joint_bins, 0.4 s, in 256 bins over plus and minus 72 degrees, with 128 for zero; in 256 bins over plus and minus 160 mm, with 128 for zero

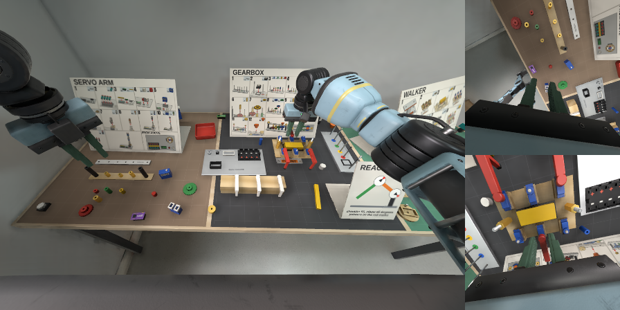R joints 107 20 -75 45 75 -92 25, 676 -247 886, 0 0 -100, 2 100 0, 24. L joints 118 66 -73 117 99 -105 -75, 431 327 1026, 0 -1 -100, 80 -60 1, 24. Torso joints 404. Base. Head 0 49. Camera 192 0 1306, 66 0 -76, 0 -100 0

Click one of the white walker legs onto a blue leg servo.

129 128 128 129 128 127 128 56 128 128 128 128 128 128 128 56 128 128 128 128 128 128
